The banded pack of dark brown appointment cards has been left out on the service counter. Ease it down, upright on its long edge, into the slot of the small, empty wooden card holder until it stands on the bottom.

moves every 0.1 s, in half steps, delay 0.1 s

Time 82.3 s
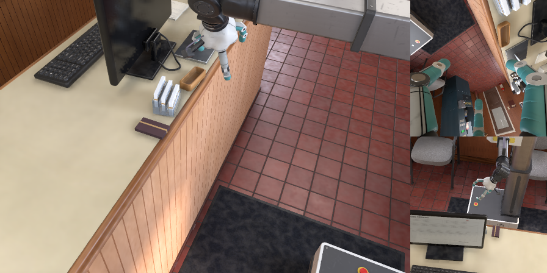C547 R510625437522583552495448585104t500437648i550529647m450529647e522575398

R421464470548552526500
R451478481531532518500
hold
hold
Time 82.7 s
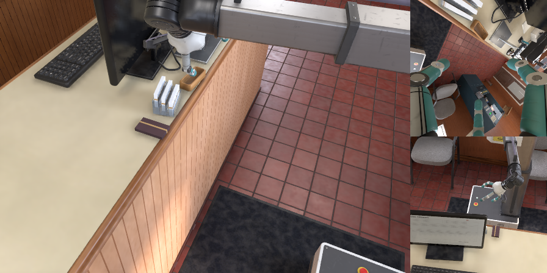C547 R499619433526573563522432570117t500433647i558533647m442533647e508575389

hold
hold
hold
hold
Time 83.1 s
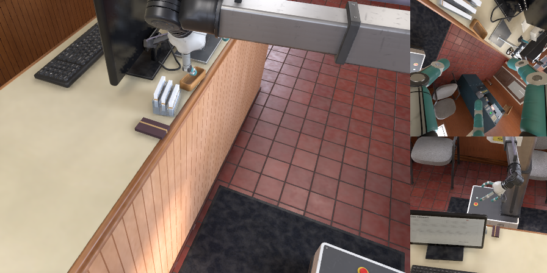C547 R499619433526573563522432570117t500433647i558533647m442533647e508575389

R493520498487490496500
R480536497472476491500
R466552494456460486500
R456558492445448486500
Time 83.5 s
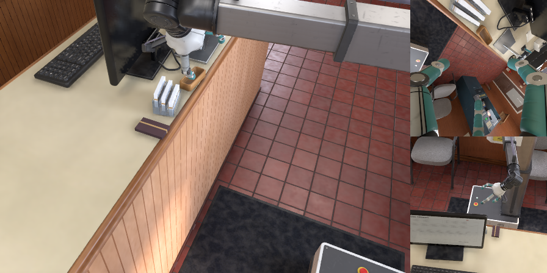C547 R495624432522582554506444583117t500433647i558533647m442533647e507575393

R455558488441440490500
R455550488441436496500
R458540485442432500500
R456530484446430505500
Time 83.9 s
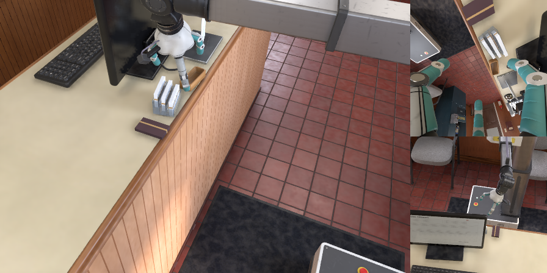C547 R486633429511596527469477592117t500433647i558533647m442533647e505575403

R461522482449428513500
R465512484452428519500
R466502485454428525500
R468492487456430529500
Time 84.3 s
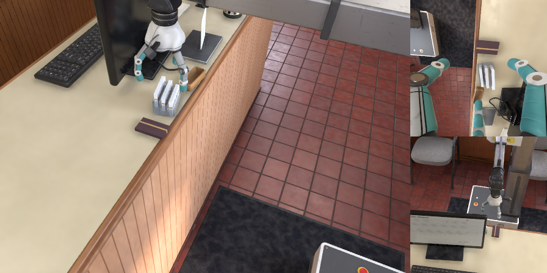C547 R478636424497600494428502569117t500433647i558533647m442533647e504575417

R469482488458430535500
R473472490461432540500
R476462492464434549500
R477456494466440552500
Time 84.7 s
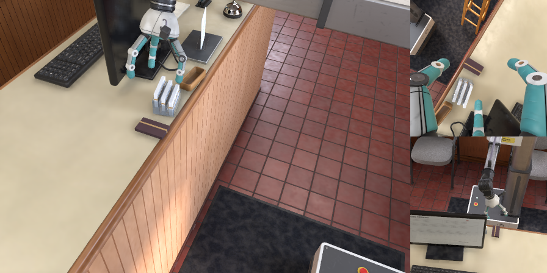C547 R470629420482589457403490522117t500433647i558533647m442533647e504575436

R483460497474452545500
R487468498481466535500
R494484500490482521500
hold
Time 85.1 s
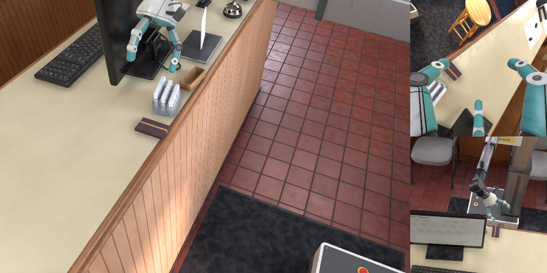C547 R466621420475576440405468499117t500433647i558533647m442533647e505575446

R503504497
hold
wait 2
R503508500
R503516500e499510501
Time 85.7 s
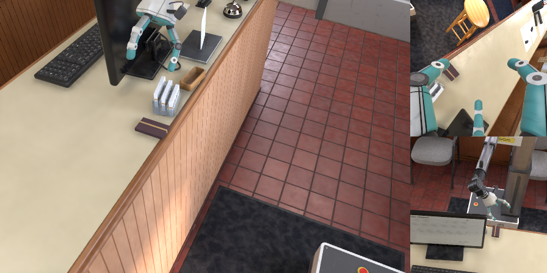C547 R467621420474575440405467499117t500433647i558533647m442533647e505575446

R503528500e499524501
R501542499e499536501
R501552499e499542499
R501562499e496546496
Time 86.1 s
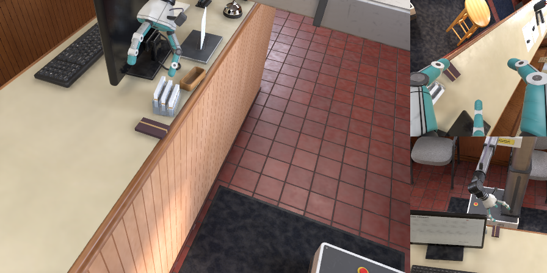C547 R467626420474575440405467499117t500433647i558533647m442533647e505579446

R503568500e496548496
R503566500e496546496
R503560500e499546499
R503558500e499546501
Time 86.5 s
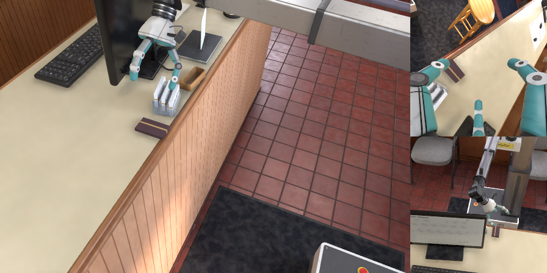C547 R467638420475577441405468499117t500433647i558533647m442533647e505592445

R503560500e497546500
R501560499e499546499
R501560499e497546500
R503560500e497546500
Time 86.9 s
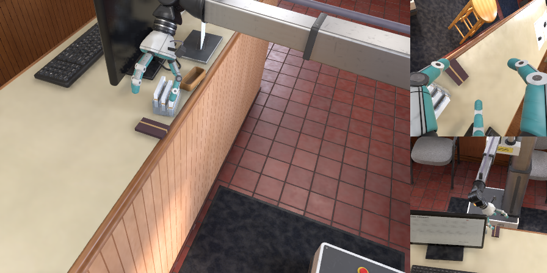C547 R466648420475577441405468499117t500433647i558533647m442533647e505602445

R503562500e499546499
R503560500e499546499
R501560499e499546499
R501560499e499546501
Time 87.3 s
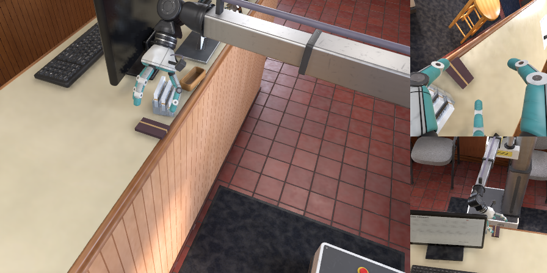C547 R467658420475577441405468499117t500433647i558533647m442533647e505612445

R503558500e499546501
R503554500e500546503
R503546500e500544506
R501532499e500530503
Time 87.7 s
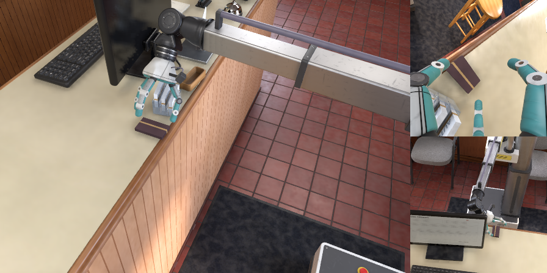C547 R467667420474576440405467499117t500433647i558533647m442533647e505621445

hold
hold
hold
R503506500
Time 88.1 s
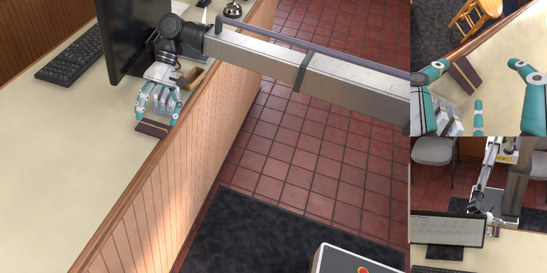C547 R467668420474575440405467499117t500433647i558533647m442533647e505623446

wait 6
R501506499
R500508494
R499510490503498500500
R497512489504498499500
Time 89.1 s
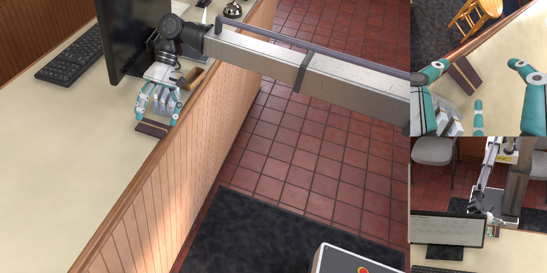C547 R466669419475576440405467499117t500433647i558533647m442533647e505623445

R499510490
R499510490504500499500
R500510489
R499510487504500499500
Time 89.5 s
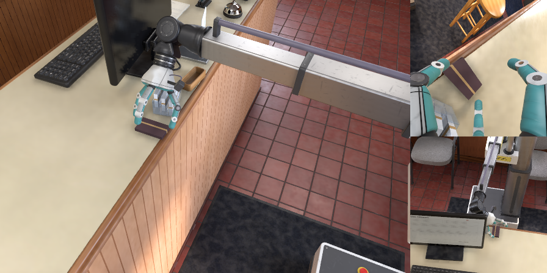C547 R466670417476577442405468497117t500433647i558533647m442533647e504623442

R497510489
R497510489504500499500
R497510489504500499500
R499510487504500499500
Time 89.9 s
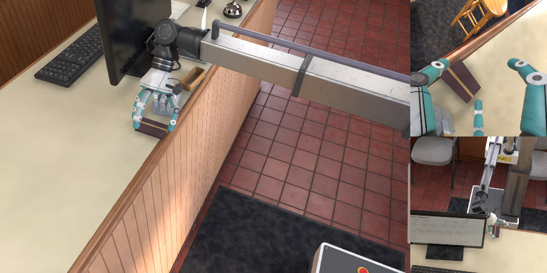C547 R465671414476579444405469497117t500433647i558533647m442533647e503623439

R500512492506500497500
R501514496507500496500
R501516499510500496500
R500516497510498496500
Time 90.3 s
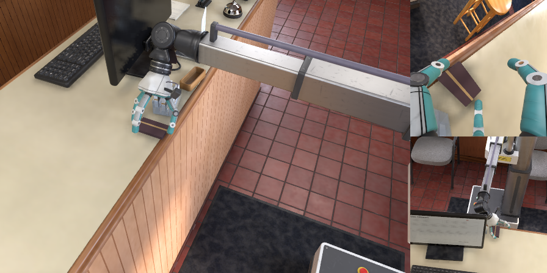C547 R465672413478582447404471495117t500433647i558533647m442533647e502623436

R500518497509498497500
R500516497507500496500
R503514497507500496500
R501512496509500497500
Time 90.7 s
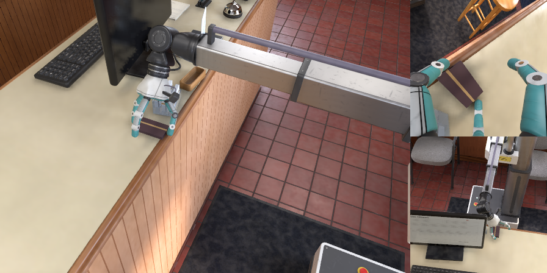C547 R464675413480585451404474493117t500433647i558533647m442534647e500623434

R500504500497500503500
hold
R501504504494500500500
hold
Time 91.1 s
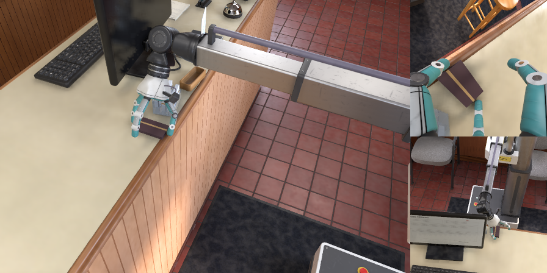C547 R464675413479585451404473494117t500433647i558533647m442533647e501623433

hold
R501506499
Rt500503500i498499500m503499500
Rt500507500i495497500m506497500
R501508499501500499500t500510500i492495500m508495500
Rt500510500i490495500m509494500
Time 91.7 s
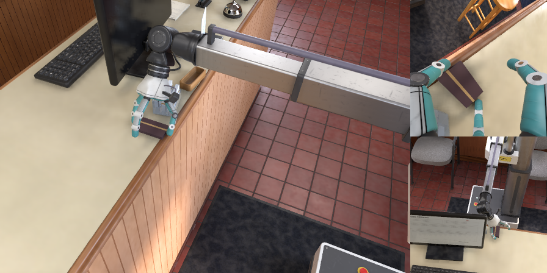C547 R464675413480585451404474493110t500438647i555531647m446532647e500623433

R501508499503500500500i491495500m508495500
Rt500496500i499500500m503498500
Rt500499500i497498500m506495500
Rt500504500i493496500m510492500
